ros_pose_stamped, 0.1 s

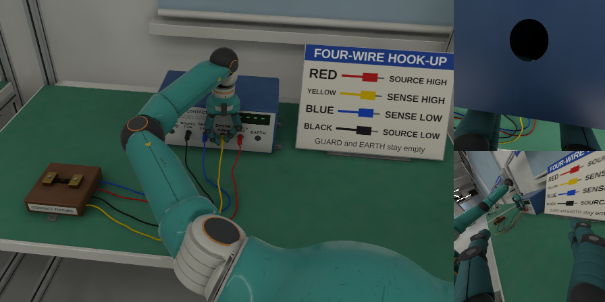R 457 -238 180, 41 91 -9, 84 -41 -37, 126, tips 0 -75 146, 12 74 147, -12 74 147. L 613 345 65, 2 1 -100, 30 -95 0, 5, tips 0 11 144, 12 -11 147, -12 -11 146. Base. Camera -344 114 768, 78 18 -60, 24 -97 2
right_pose: {position: {x: 0.4565, y: -0.2380, z: 0.1795}, orientation: {x: -0.684, y: -0.279, z: -0.487, w: 0.466}}
right_gripper: {position: 0.1261}
right_thumb: {thumb_x: 0.0000, thumb_y: -0.0749, thumb_z: 0.1456}
right_index: {index_x: 0.0115, index_y: 0.0736, index_z: 0.1467}
right_middle: {middle_x: -0.0115, middle_y: 0.0736, middle_z: 0.1467}
left_pose: {position: {x: 0.6134, y: 0.3449, z: 0.0653}, orientation: {x: -0.989, y: -0.151, z: -0.011, w: 0.001}}
left_gripper: {position: 0.0047}
left_thumb: {thumb_x: 0.0000, thumb_y: 0.0108, thumb_z: 0.1439}
left_index: {index_x: 0.0115, index_y: -0.0110, index_z: 0.1467}
left_middle: {middle_x: -0.0115, middle_y: -0.0109, middle_z: 0.1459}
base: {forward: 0.0000, left: 0.0000, turn_left: 0.000}

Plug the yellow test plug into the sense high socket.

right_pose: {position: {x: 0.4571, y: -0.2379, z: 0.1792}, orientation: {x: -0.684, y: -0.279, z: -0.486, w: 0.467}}
left_pose: {position: {x: 0.6244, y: 0.3464, z: 0.0653}, orientation: {x: -0.988, y: -0.151, z: -0.015, w: 0.001}}
left_gripper: {position: 0.0000}
left_thumb: {thumb_x: 0.0000, thumb_y: -0.0176, thumb_z: 0.1263}
left_index: {index_x: 0.0115, index_y: 0.0151, index_z: 0.1327}
left_middle: {middle_x: -0.0115, middle_y: 0.0122, middle_z: 0.1339}
base: {forward: -0.0002, left: 0.0000, turn_left: 0.000}
